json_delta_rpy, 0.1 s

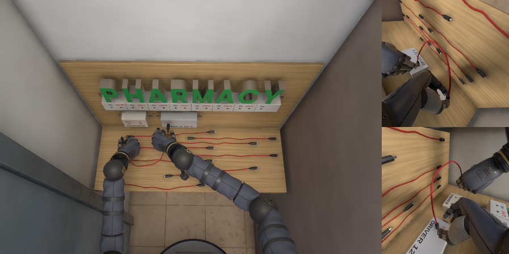R 636 127 145, 82 -11 -56, -1 98 -21, 16, tips 15 25 124, 15 69 125, 7 43 72, -10 42 63, -22 40 58. L 600 300 124, 67 52 -53, -34 85 42, 0, tips 8 -34 124, 17 -54 126, 6 -45 63, -10 -43 56, -22 -42 51. Base. Camera 190 21 1287, 39 1 -92, 2 -100 0

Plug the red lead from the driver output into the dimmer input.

{"right": {"position": {"x": -14.7, "y": -5.6, "z": 0.1}, "rotation": {"roll": -0.5, "pitch": -0.3, "yaw": -2.3}, "grip": 0.17, "middle": {"middle_x": 0.0, "middle_y": 0.7, "middle_z": 1.0}}, "left": {"position": {"x": 0.3, "y": -6.2, "z": 2.8}, "rotation": {"roll": -1.6, "pitch": -0.6, "yaw": -1.5}}}
